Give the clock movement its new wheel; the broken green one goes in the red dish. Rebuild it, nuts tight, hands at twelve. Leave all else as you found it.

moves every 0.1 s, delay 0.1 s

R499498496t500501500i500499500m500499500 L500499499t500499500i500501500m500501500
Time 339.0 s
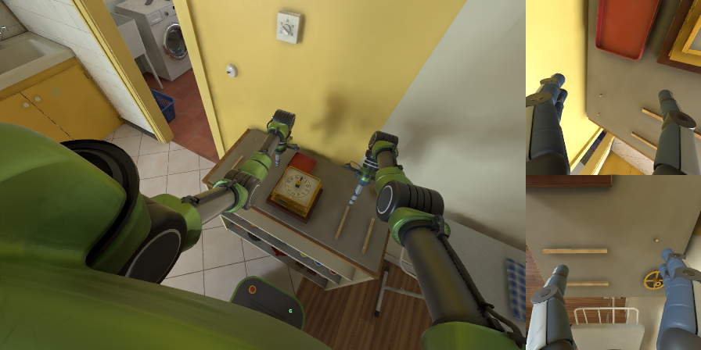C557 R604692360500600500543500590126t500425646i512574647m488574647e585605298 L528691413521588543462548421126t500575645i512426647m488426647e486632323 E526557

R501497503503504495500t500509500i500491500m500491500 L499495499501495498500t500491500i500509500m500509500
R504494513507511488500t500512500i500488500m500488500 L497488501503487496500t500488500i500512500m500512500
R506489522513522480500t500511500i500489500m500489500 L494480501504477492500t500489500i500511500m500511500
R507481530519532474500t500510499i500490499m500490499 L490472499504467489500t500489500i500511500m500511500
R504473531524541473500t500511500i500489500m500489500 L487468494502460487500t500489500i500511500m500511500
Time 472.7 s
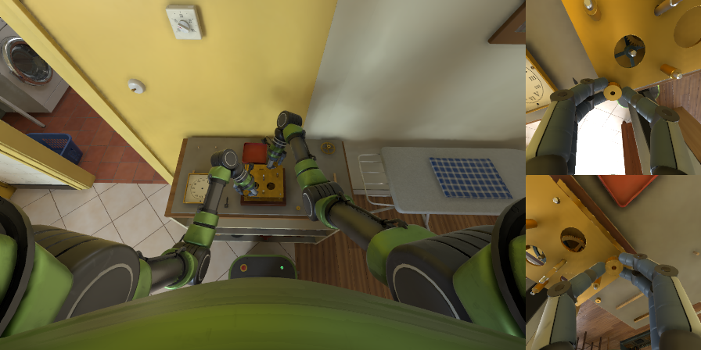C563 R518704369500600500562500579016t500482644i512516646m488514646e547638299 L485708335499600500595501469017t500519645i512485646m488484646e450654254 E500563

L500499499500426500500t500492497i500508498m500507498
L500499499501425499500t500490497i500509498m500508498
L501499499502429499500i500509497
L501498500502435499500t500491497i500507497m500506498
L501498500502454499500t500496499i500503499m500502499
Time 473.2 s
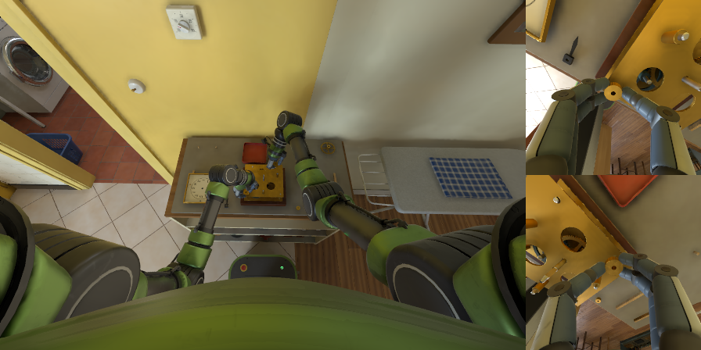C563 R518704369500600500562500579016t500482644i512516646m488514646e547638299 L484708335499600498578502562016t500519645i512486647m488486646e447654241 E500563

L501498500502477499500t500501500i500499500m500499500
L501499500501508500500t500502500i500498500m500498500
L501499499501536500500t500503500i500497500m500497500
L501499499500557500500t500503500
L501499499501568499500t500502500i500498500
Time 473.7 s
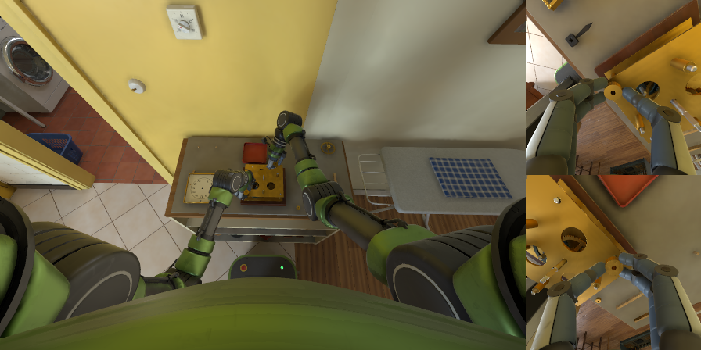C563 R518704369500600500562500579016t500482644i512516646m488514646e547638299 L484708335499600499574501567022t500522645i512483647m488482647e447654242 E500563

L501499500501573499500t500499500i500496500m500497500
L501499500501575498500t500499500i500502500m500502500
L501498500500572499500t500496500i500505500m500505500
L501498499499566499500t500496500m500505500
L501498499499548499500t500496500
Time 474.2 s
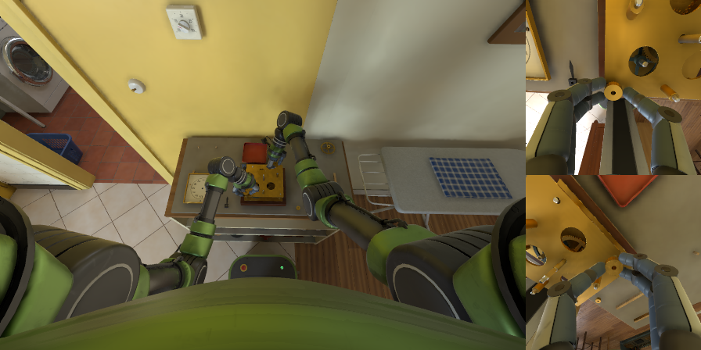C563 R518704369500600500562500579016t500482644i512516646m488514646e547638299 L485708335499600501597501477020t500521645i512484647m488483647e451654255 E500563

L501499499499526499500t500499500
L501499499500494500500t500496498i500505498m500505498
L501499499500464500500t500492497i500508497m500508497
L501499499500442500500t500490496i500509496m500510496
L500499499500430500500i500507497
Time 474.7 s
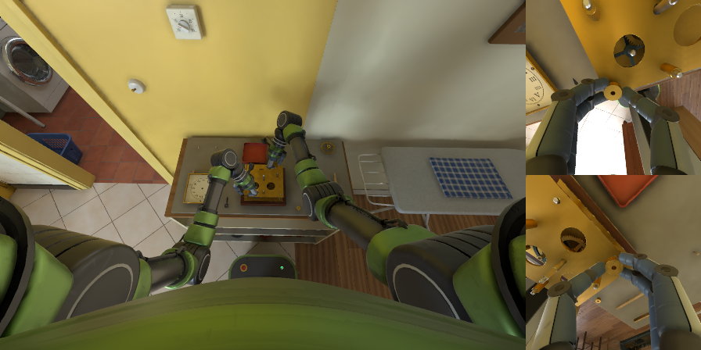C563 R518704369500600500562500579016t500482644i512516646m488514646e547638299 L485708335500600500595500467016t500518645i512486646m488484647e450654254 E500563

L500498499500426500500
L500498500501425500500i500507498
L500498500501429499500
L501498500502434499500t500492497i500506498
L501498500502452499500t500497499i500503499m500504499
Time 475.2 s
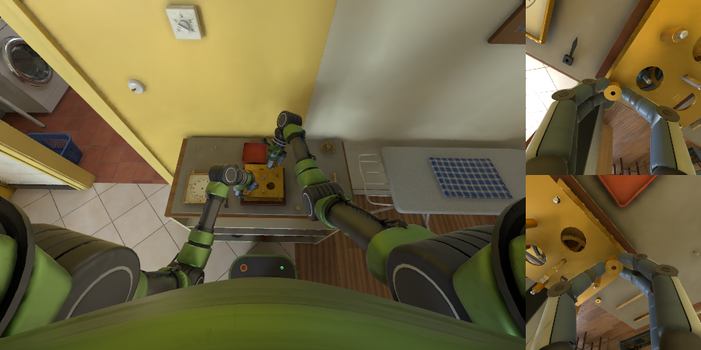C563 R518704369500600500562500579016t500482644i512516646m488514646e547638299 L484708335499600498580502561015t500518644i512487646m488485646e447654241 E500563

L501498500502474500500t500501500i500499500m500499500
L501498500502505500500t500502500i500498500m500498500
L501499499501534500500t500503500i500497500m500497500
L501499499500556500500t500503500
L501499499500568500500
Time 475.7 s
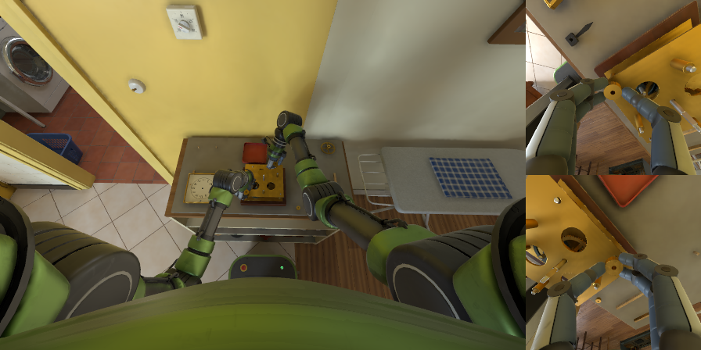C563 R518704369500600500562500579016t500482644i512516646m488514646e547638299 L485708335499600499573501569021t500521645i512483647m488482647e447654242 E500563

L501499499500573499500
L501499500501574498500t500501501i500501500m500501500
L501498500500572498500t500497501i500503500m500505500
L501498499500567499500i500503500
L501498499500550499500t500495500
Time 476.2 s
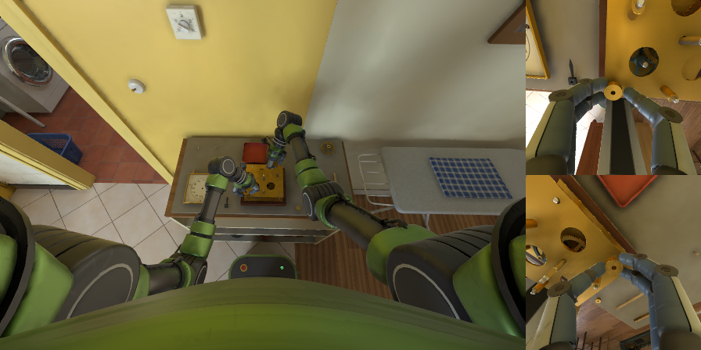C563 R518704369500600500562500579016t500482644i512516646m488514646e547638299 L485708335499600500599501488022t500523645i512483647m488482647e450654252 E500563

L501499499499528499500t500495500i500500499m500501500
L501499499499497500500t500499499i500502499m500502499
L500499499500466500500t500496498i500505498m500506498
L500499499500444500500t500492497i500508498m500509497
L500499499500432500500t500493498i500506499m500508498
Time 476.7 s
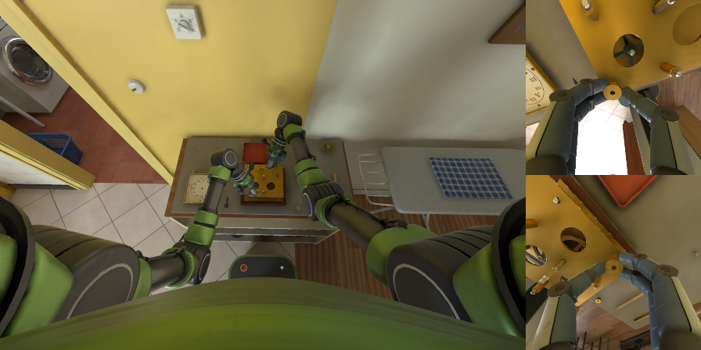C563 R518704369500600500562500579016t500482644i512516646m488514646e547638299 L485708335500600500594500466017t500519645i512485646m488485647e450654254 E500563

L500499499500427500500
L501499500501425500500t500492497i500506498m500508497
L501499500501428499500t500491497
L501499500502434499500t500490496i500507497m500509496
L501499500502449499500
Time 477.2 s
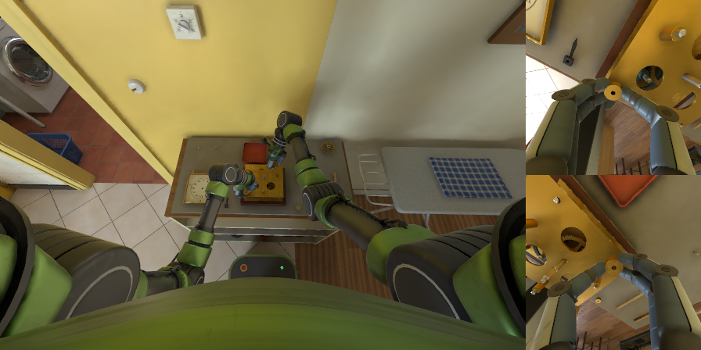C563 R518704369500600500562500579016t500482644i512516646m488514646e547638299 L484708335499600498580502559015t500518645i512486646m488486647e447654241 E500563

L501498500502469499500
Lt500491497
hold
hold
hold
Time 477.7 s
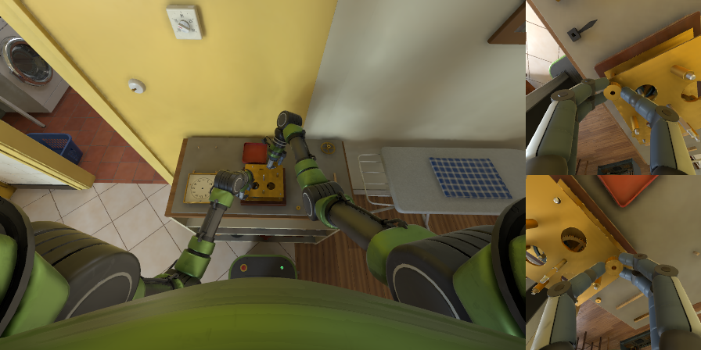C563 R518704369500600500562500579016t500482644i512516646m488514646e547638299 L485708335501600499555500584015t500518645i512486646m488485647e446654239 E500563

R501499499500501500500
R503499499500506500500 L501499500501502501500t500496499i500503499m500504499
R505499500500512500500 L501499500500507501500t500501500i500499500m500499500
R506499500500517500500 L501499499500525501500t500502500i500499500m500499500
R507499500500519500500 L501499499500545500500t500503500i500498500m500498500
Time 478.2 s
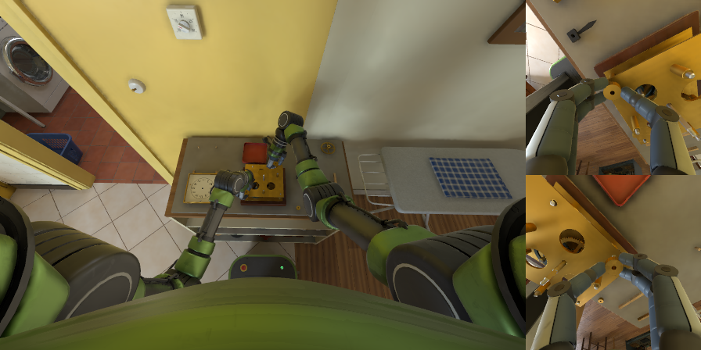C563 R519704370500600500569500572016t500482644i512516646m488514646e548639298 L485708336500600500561501579018t500519645i512484647m488484647e447654240 E500563

R507499500500521500500 L500500499500561500500t500504500i500497500m500497500
R508499500500523500500 L500499499500570499500m500497500
R508499500500524500500 L501499499500573499500
R508498500500525500500 L501498499500574498500t500498501i500504500m500505500
R508498500500525500500 L501498499500571498500t500497501i500505500
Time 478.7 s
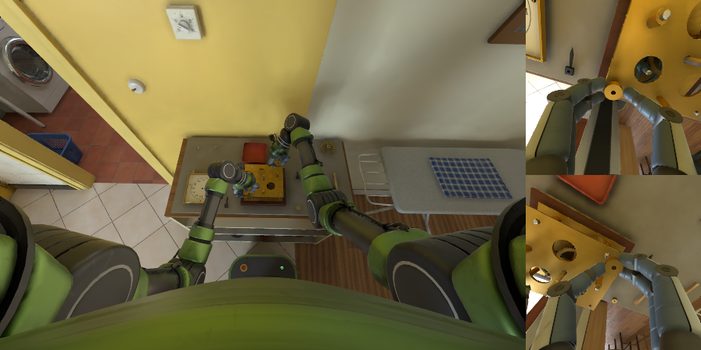C563 R522704370501600500588500548016t500482644i512516646m488514646e551642293 L485708335499600500600501502024t500523645i512482647m488482647e449654250 E500563

R509499500501525500500 L501498499500564499500t500496501
R509499500501525500500 L501498499500544499500t500495500i500501500m500501499
R509499500501525500500 L501499499500520499500t500497499i500503499m500503499
R508498500500526500500 L501499499500487500500t500494497i500507497m500507497
R508498500500526500500 L500500499500459500500t500492496i500509496m500510496
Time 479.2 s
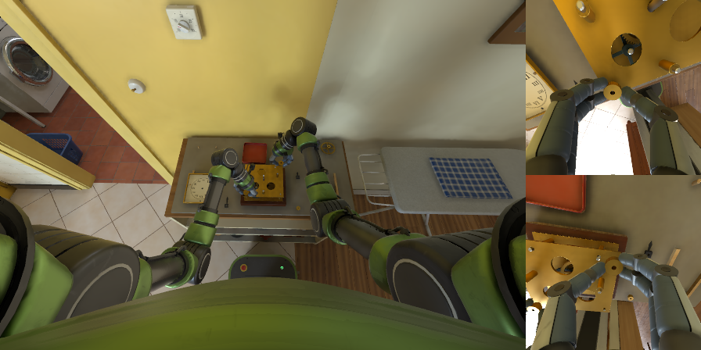C563 R525704370501600500599499515016t500482644i512516646m488514646e554645287 L485708335500600500588500452017t500519645i512484647m488484647e451654258 E500563

R508498500500525500500 L500499499500439500500t500494497i500507497m500508497
R508499500501525500500 L500499500500429500500t500494498i500506498
R508499500501525500500 L500498500500426500500t500493497i500507498m500508497
R509499500501525500500 L501498500501426499500t500491497
R509498501501525500500 L501498500501430499500i500507498m500509497
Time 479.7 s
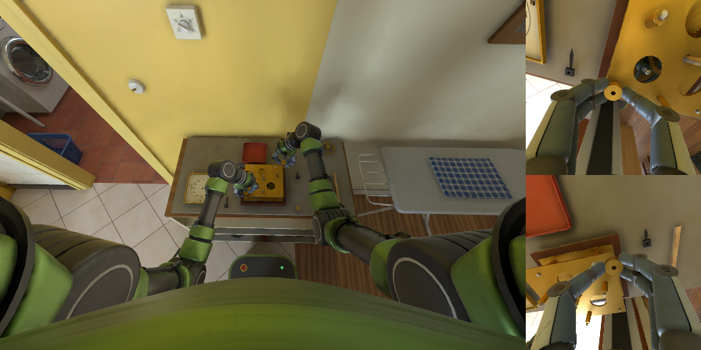C563 R528703371501600500599499483016t500482644i512516646m488514646e555647283 L484708335499600499595502530016t500519645i512486646m488486646e449654248 E500563

R509499501500525500500 L501498500502437499500t500492498i500506498m500507498
R508499501500526500500 L501498500502456499500t500497499i500502499m500503499
R508499500500526500500 L501498500502479499500t500501500i500499500m500499500
R508499500501525500500 L501499500501512500500t500502500i500498500m500498500
R508499500501524500500 L501499499501539500500t500504500i500497500m500497500
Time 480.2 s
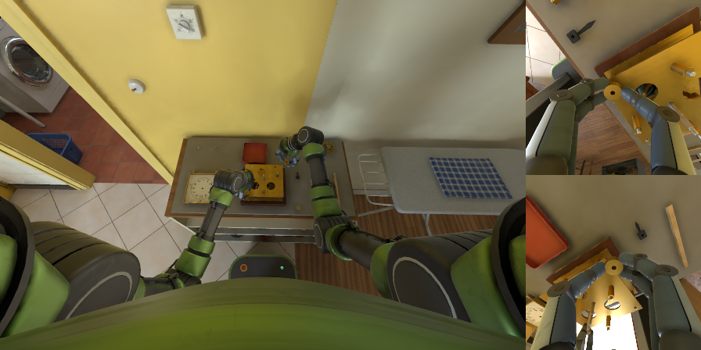C563 R532703372500600499585499447016t500482644i512516646m488514646e556650277 L485708336500600499561500580019t500520645i512484647m488484647e447654240 E500563

R508499501501524500500 L501499499500559500500
R508499501500525500500 L501499499501569500500t500501500
R508499501500525500500 L501499500501573499500i500497500m500496500
R508500501500525500500 L500499500501575499500t500499501i500502500m500503500
R507502500501525500500 L500499500500571499500t500496501i500505500m500505500
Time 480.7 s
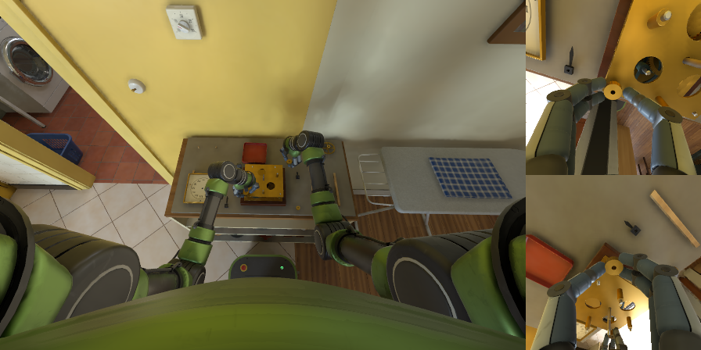C563 R535703373500600499562500422016t500482644i512516646m488514646e556651273 L485708335499600500600501504024t500522645i512481646m488481647e449654250 E500563

R506505500501524500500 L500498499499565499500i500505500
R505507499501523500500 L501498499499546499500t500495500m500501500
R505509500500522500500 L501498499499523499500t500497499m500502499
R505519499500518500500 L501499499500490500500t500493497i500505498m500505498
R506532500500512500500 L500499499500461500500t500490496i500508497m500509497
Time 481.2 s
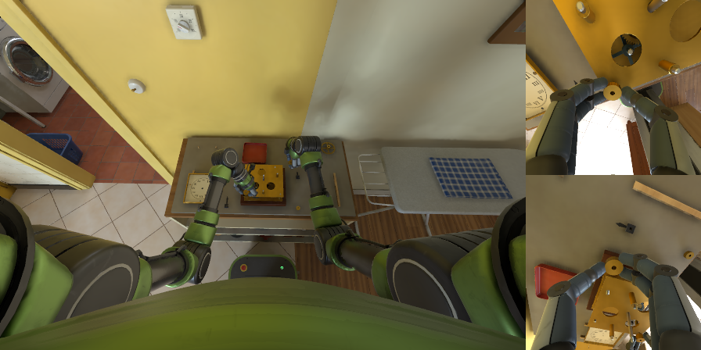C563 R537707373500600500535500406016t500482644i512516646m488514646e555651270 L485708335500600500587500451018t500519646i512484647m488484647e451654259 E500563

R505545499 L500499499500440500500t500490496i500509497m500510497
R503552499 L500499499500430500500t500490496i500509497m500511496
R502547499 L500499499500426500500
R501537499 L500499499501426499500
R500527499 L500499499501429499500m500509497
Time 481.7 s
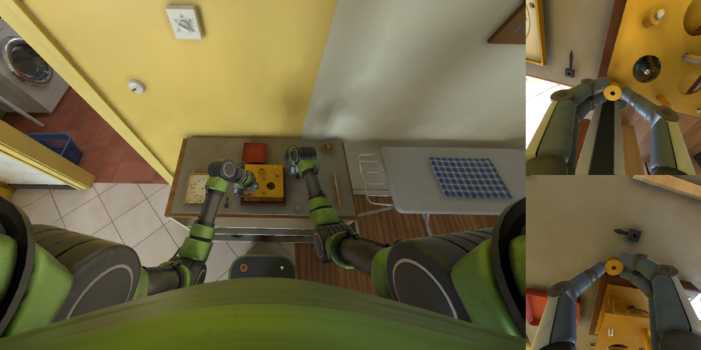C563 R538723373500600499530499405016t500482644i512516646m488514646e555651272 L485708335498600499596502528016t500518645i512485646m488485647e449654248 E500563

R500521498t500507498i500494498 L500498499502436499500t500491497i500507497m500508497
R500514498t500503499i500497499m500498499 L501498500502454499500t500496499i500503499m500503499
Rt500499500i500501500m500501500 L501498500502477499500t500501500i500499500m500499500
R500501499t500498500i500502500m500502500 L501499499501508500500t500502500i500498500m500498500
R500498499t500497500i500503500m500503500 L501499499501536500500t500503500i500497500m500497500
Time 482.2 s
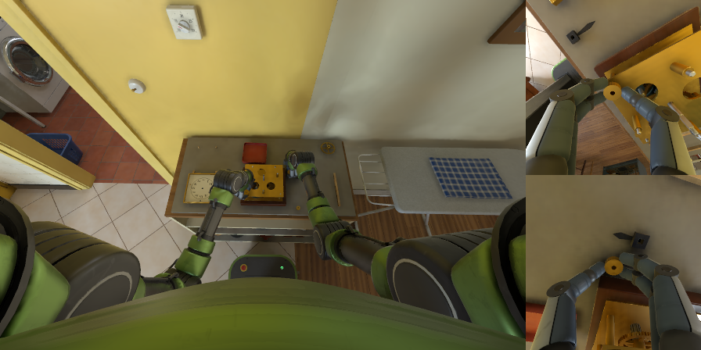C563 R539730373500600500530500405020t500480645i512518646m488516646e555650274 L485708336500600499560500580020t500520645i512483647m488483647e447654240 E500563

Rt500497500i500503500m500503500 L501499499500557500500t500503500i500497500m500497500
Rt500498500 L501499499501568500500m500497500
Ri500503500m500505500 L501499500501573499500t500501500i500497500m500497500
L501499500501575498500t500499500i500502500m500502500
Rt500499501i500502501 L501498500500572498500t500495500i500505500m500505500
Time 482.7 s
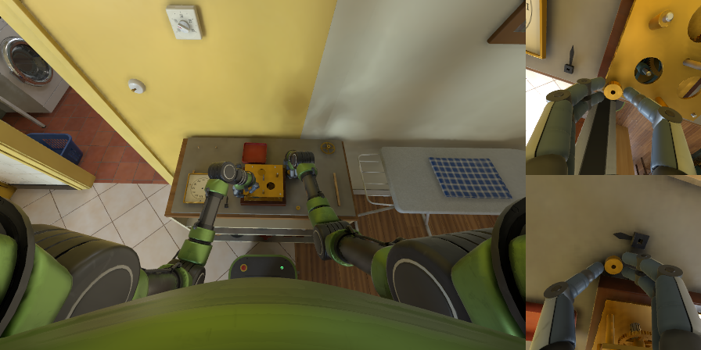C563 R538730373500600500530500405027t500477645i512521646m488521646e555650274 L485708335499600500600501506025t500523645i512480647m488480647e449654250 E500563

L500498499499566499500
Rm500501501 L500498499499548499500t500495500i500504500m500504500
Rt500499500 L500499499499526500500t500499500i500501500m500502500
L500499499500493500500t500495498i500504498m500505498
L500500499500463500500t500492497i500506498m500507497
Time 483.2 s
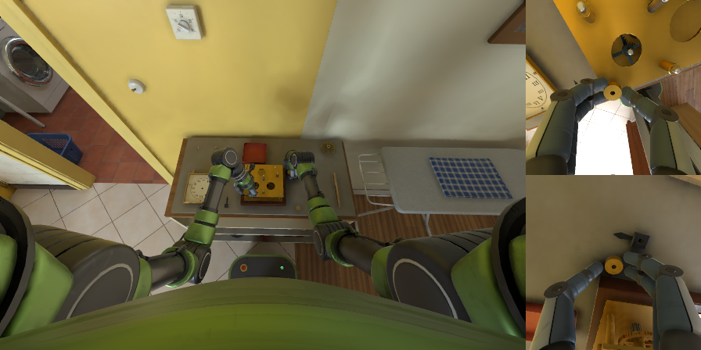C563 R538730373500600500530500405030t500476645i512523647m488523647e555650273 L485708335500600500587500450018t500519646i512484647m488483647e451654259 E500563

L500499499500442500500
L500499499500431500500t500492497m500508497
L500499499500427500500t500491497i500506498m500509497
L500499499501425500500t500490497m500510497
L500499499501428499500i500507498
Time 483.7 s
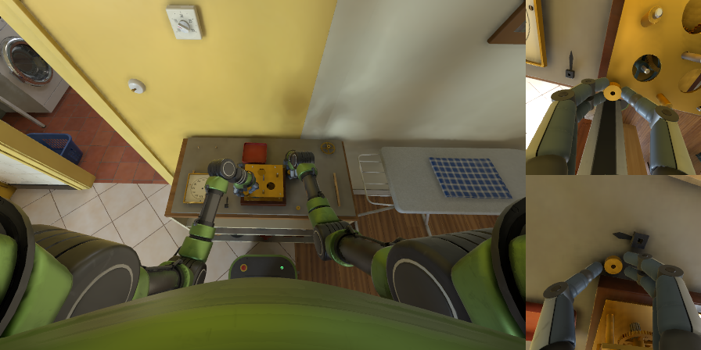C563 R538730373500600500530500405030t500476645i512523647m488523647e555650274 L484708335498600499594502535016t500518645i512486646m488484647e448655246 E500563

L500498500502434499500t500491497i500506498m500509497
L501498500502452499500t500496499i500503499m500504499
L501498500502474499500t500501500i500499500m500499500
L501499499502506500500t500502500i500498500m500498500
L501499499501535500500t500503500i500497500m500497500
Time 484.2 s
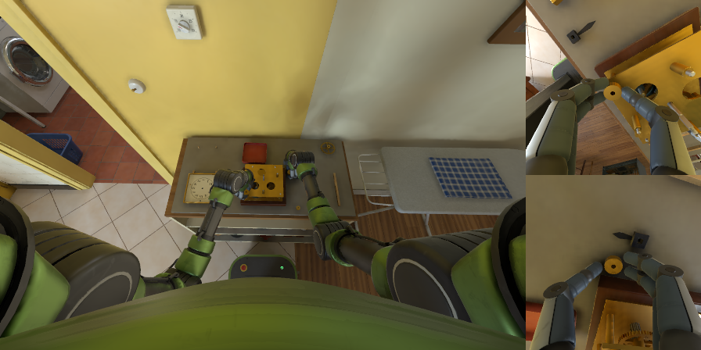C563 R538730373500600500530500405030t500476645i512523647m488523647e555650274 L485708336500600499559500580019t500520645i512484647m488482647e446654240 E500563

L501500499500556500500t500504500i500496500m500496500
L501499500500567500500t500503500
L501499500500572499500t500501500i500496500
L501498500501575498500t500499500i500501500m500502499
L501498499500572498500t500495500i500505500m500507499
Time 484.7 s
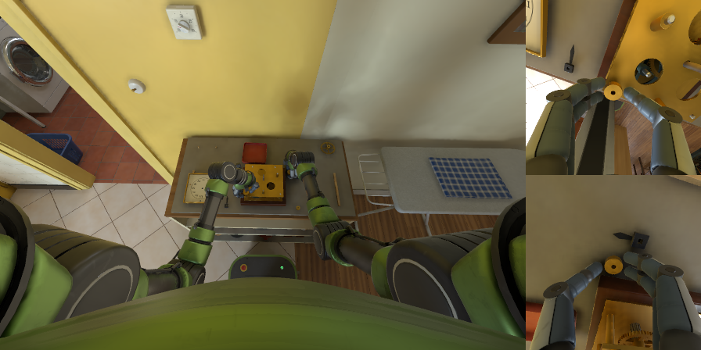C563 R538730373500600500530500405030t500476645i512523647m488523647e555650274 L485708335498600500600502508026t500523645i512480647m488479647e449654249 E500563

L500498499500567498500i500505500m500506500
R500499499 L500498499500550499500t500495500i500504500m500505500
Lt500499500i500501500m500501500
L501499499499497500500t500495498i500504498m500504498
L500500499499466500500t500491496i500507497m500507497
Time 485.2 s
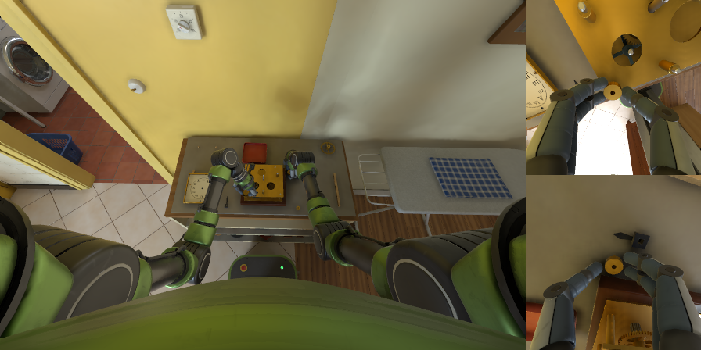C563 R538730373500600500530500405030t500476645i512523647m488523647e555650273 L485708335500600501586500449019t500520646i512484647m488483647e451654259 E500563

L500500499500443500500t500489496i500508497m500508497
L500499499500431500500m500509497
L500499499501427500500t500491497m500508497
L500499499501426500500m500509497
L500499500501428499500t500490497
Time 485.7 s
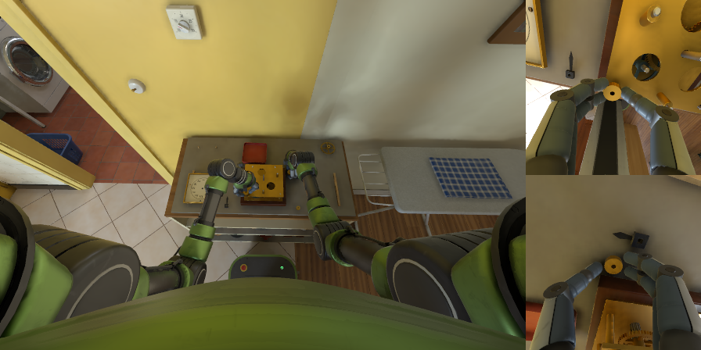C563 R538730373500600500530500405030t500476645i512523647m488523647e555650274 L484708336498600499594502534016t500518645i512485646m488484646e448655246 E500563

L500498500502434499500
L501498500502449499500
L501498500502469499500
hold
hold
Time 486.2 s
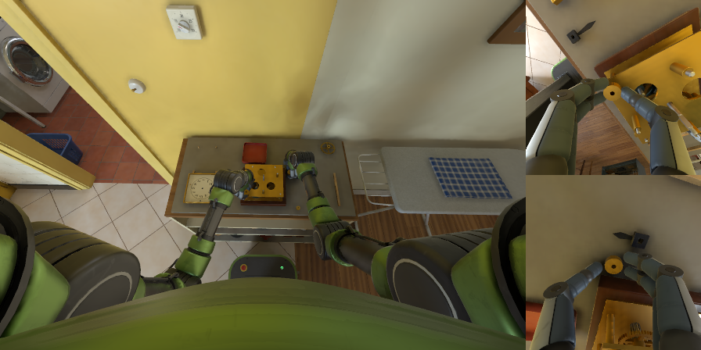C563 R538730373500600500530500405030t500476645i512523647m488523647e555650274 L485708336500600499555500583016t500518645i512485646m488484647e446654240 E500563

Lt500492497i500506498m500508497
Lt500494498i500505499m500507498
Li500506498
R500494499 L500499499501501500500t500497499i500503499m500504499
R500487499 L500499499500503500500t500501500i500501500m500501500
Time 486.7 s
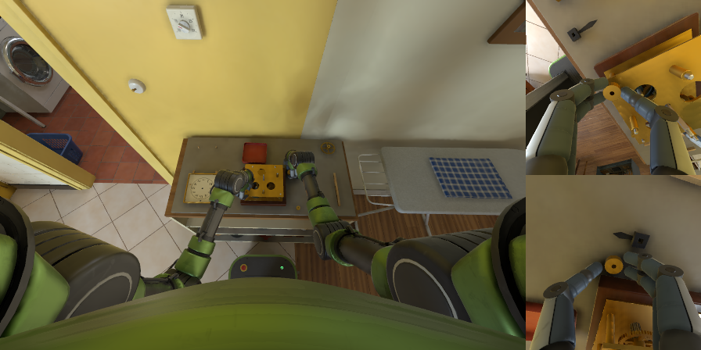C563 R538730373500600500530500405030t500476645i512523647m488523647e555650274 L485708336500600500555500584017t500518645i512484647m488483647e446654239 E500563

R500484499 L500499499500517500500t500502500i500499500m500499500
L501500498500537501500t500503500i500497500m500497500
L501500498500555500500t500503500i500496500m500496500
L501500499500567500500
L501499500500572499500
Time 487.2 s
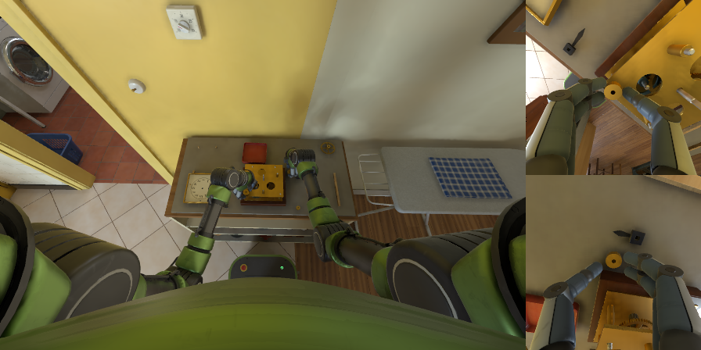C563 R538726373500600500530500405030t500476645i512523647m488523647e555651273 L484708335499600499588502548025t500522645i512481647m488479647e448654244 E500563

L501498500500575499500i500498500
L501498500500572498500t500496500i500505500m500506499
L500498499500567498500
L500498499500552499500t500496500m500506500
Lt500499500i500501500m500501500
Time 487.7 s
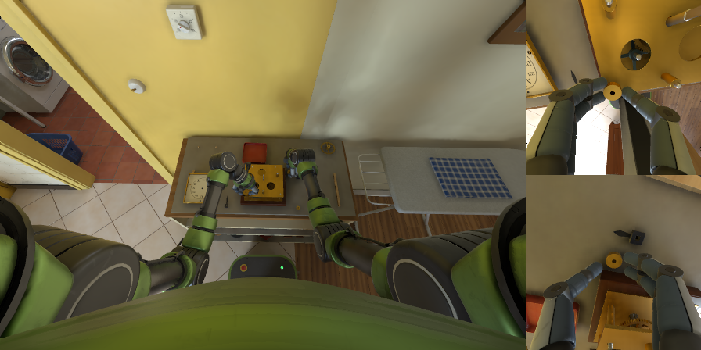C563 R538726373500600500530500405030t500476645i512523647m488523647e555651272 L485708335500600501591501458019t500520646i512483647m488483647e451654257 E500563

L501499499499501500500t500496499i500503499m500503499
L500500499499469500500t500492497i500507497m500506497
L500500499500445500500t500489496i500509497m500508497
L500499499500432500500i500508497
L500498499501427500500i500508497
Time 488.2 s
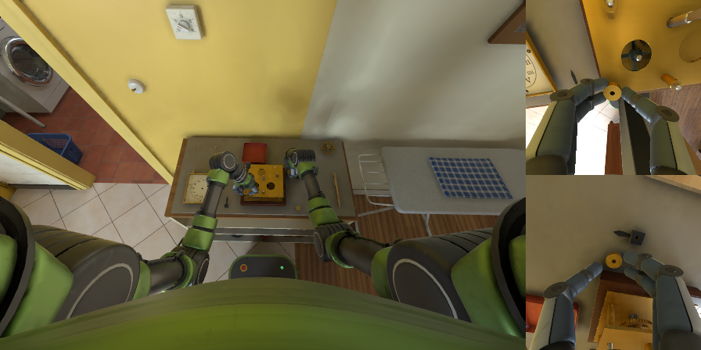C563 R538726373500600500530500405030t500476645i512523647m488523647e555651272 L485708335499600500600501492017t500518645i512485646m488484646e450654252 E500563

L500498499501426499500
L500499500501428499500
L500499500502433499500
L500499500502448499500t500495499i500504499m500504499
L501498500t500499500i500500501m500499500
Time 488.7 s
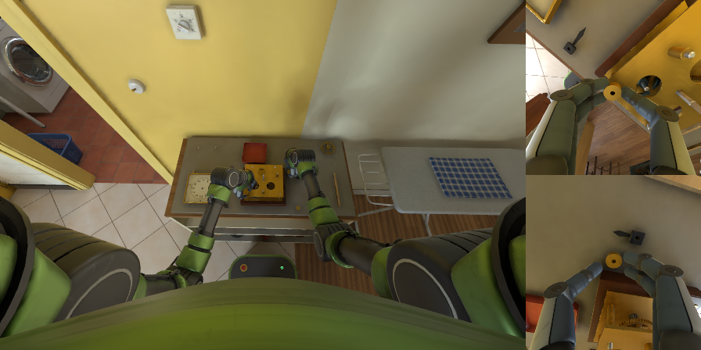C563 R538726373500600500530500405030t500476645i512523647m488523647e555651273 L484708335499600498570502571016t500518645i512485646m488485646e447654242 E500563

L501498499502499500500t500502500i500498500m500498500
L501499499501529500500t500503500i500497500m500497500
L500500499500552500500t500503499i500497499m500497499
L500500500500566500500t500502500m500498500
L501499500500572499500i500497500m500497500
